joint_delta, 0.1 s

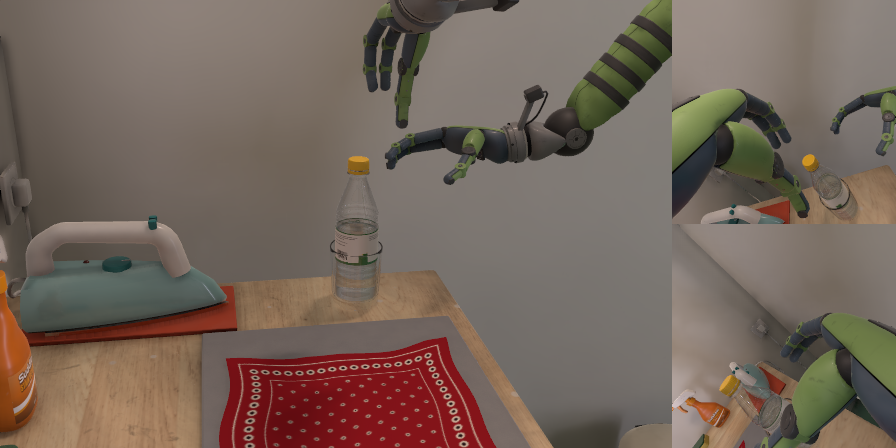R joints -2 38 3 113 -40 -42 82, 708 -6 196, 23 94 -26, 97 -24 0, 105, tips 15 -19 143, 23 101 144, 6 101 144. L joints -8 12 -2 102 31 23 -62, 668 158 337, 27 -20 -94, -76 55 -34, 68, tips 15 1 145, 23 -83 144, 6 -83 143. Torso joints 492. Camera 187 957 543, 53 -76 -38, -81 -58 1

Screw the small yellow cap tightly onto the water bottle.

R500500500500500500500501t500500500i500500500m500500500 L496497496502492499508499t500501500i500500500m500500500
